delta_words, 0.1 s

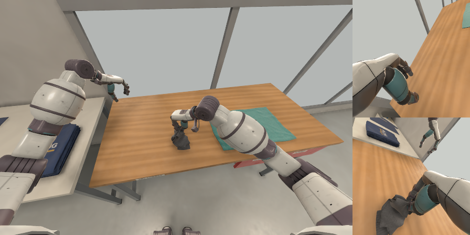R 15 559 408, -3 100 4, -84 -5 55, 4, tips 19 41 154, 30 64 155, 8 67 156. L -352 474 602, 1 100 1, -52 1 -85, 60, tips 21 -18 153, 30 -98 155, 6 -98 154. Base. Head 0 49. Camera 1499, 0 75 66, 100 0 0

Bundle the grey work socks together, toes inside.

R right 5 down 8 near 12 tipaway 1 cw 7 close 4t507541483i499475487m499486492 L right 0 tipaway 0 open 1t500500500i500500500m500500500 B500500500
